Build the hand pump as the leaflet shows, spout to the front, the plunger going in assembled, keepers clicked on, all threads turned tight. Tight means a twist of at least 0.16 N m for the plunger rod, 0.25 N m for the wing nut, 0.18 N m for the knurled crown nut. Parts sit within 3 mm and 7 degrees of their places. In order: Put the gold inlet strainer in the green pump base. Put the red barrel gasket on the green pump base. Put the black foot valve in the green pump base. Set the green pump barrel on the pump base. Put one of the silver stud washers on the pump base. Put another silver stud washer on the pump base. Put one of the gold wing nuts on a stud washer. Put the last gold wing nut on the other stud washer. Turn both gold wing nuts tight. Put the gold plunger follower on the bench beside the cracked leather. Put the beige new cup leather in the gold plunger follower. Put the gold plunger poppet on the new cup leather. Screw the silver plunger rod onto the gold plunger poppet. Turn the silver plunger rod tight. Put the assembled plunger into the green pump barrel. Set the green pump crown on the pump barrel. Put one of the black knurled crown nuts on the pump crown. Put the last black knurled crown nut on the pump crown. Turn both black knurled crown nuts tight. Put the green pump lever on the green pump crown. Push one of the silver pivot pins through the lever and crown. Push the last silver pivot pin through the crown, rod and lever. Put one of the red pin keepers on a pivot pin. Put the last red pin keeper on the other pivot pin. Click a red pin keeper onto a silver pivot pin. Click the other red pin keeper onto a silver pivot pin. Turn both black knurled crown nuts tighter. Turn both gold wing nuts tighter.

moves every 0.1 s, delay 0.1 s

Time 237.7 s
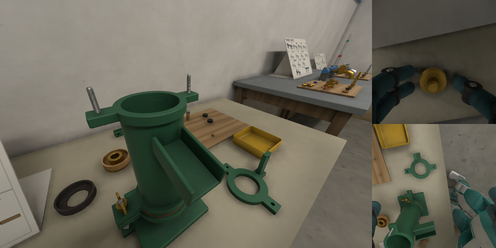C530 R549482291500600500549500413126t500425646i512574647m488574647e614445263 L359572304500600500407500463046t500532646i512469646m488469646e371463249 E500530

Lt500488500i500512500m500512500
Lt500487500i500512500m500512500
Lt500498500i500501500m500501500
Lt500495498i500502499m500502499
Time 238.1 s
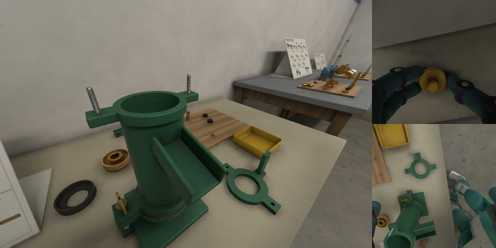C530 R549482291500600500549500413126t500425646i512574647m488574647e614445263 L359572304500600500407500463027t500523646i512478647m488478647e371463249 E500530

Lt500491496i500506498m500506498
Lt500487495i500510497m500510497
hold
Lt500488496i500510497m500510497
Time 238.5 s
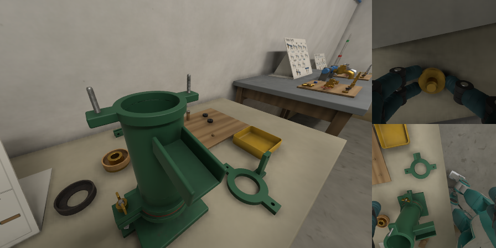C530 R549482291500600500549500413126t500425646i512574647m488574647e614445263 L359572304500600500407500463026t500521645i512478646m488478646e371463249 E500530

hold
Li500510497
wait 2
L501490500
L504480502500502500500
L516477511500509500500
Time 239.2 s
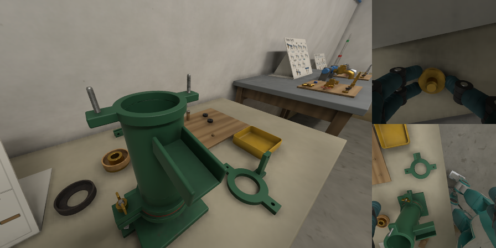C530 R549482291500600500549500413126t500425646i512574647m488574647e614445263 L359569304500600501407500464026t500521645i512478646m488478646e371462249 E500530

L530480521500517500500
L541485528500523499500
L545489531500525499500
L547492532500526500500
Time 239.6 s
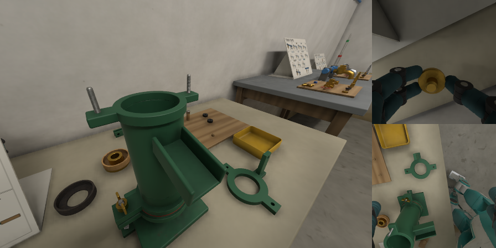C530 R549482291500600500549500413126t500425646i512574647m488574647e614445263 L376561316501600501400501496026t500521645i512478646m488478646e375458254 E500530

L548492530500527500500
L551492525500528500500e522498525
L553492521500528500500e523496523
L554492514500528500500
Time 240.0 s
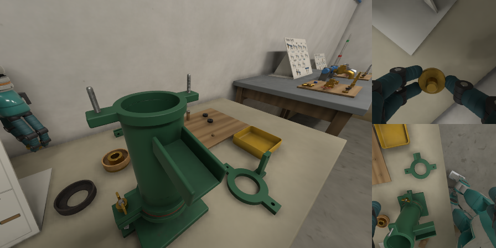C530 R549482291500600500549500413126t500425646i512574647m488574647e614445263 L396558326500600500405500532026t500521645i512478646m488478646e382458263 E500530

L555492507500528499500
L556493501501527499500
L556493497501527500500
L557493495500527500500
